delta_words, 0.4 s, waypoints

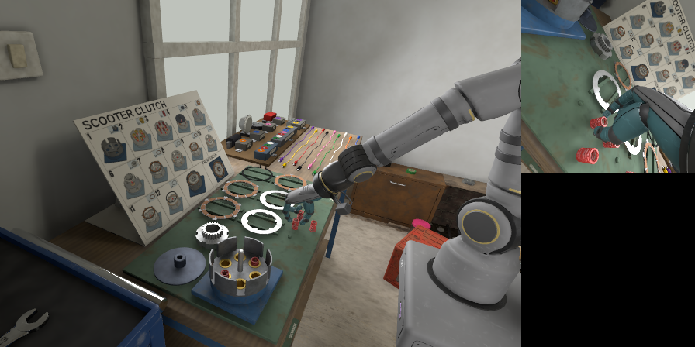R 121 424 593, 4 98 17, -96 0 28, 10, tips 13 24 104, 13 55 105, 5 37 62. Base. Camera 1279, 3 45 89, 100 -7 0

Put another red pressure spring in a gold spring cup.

R down 1 close 7t500503500i500495500m500500500 B500500500
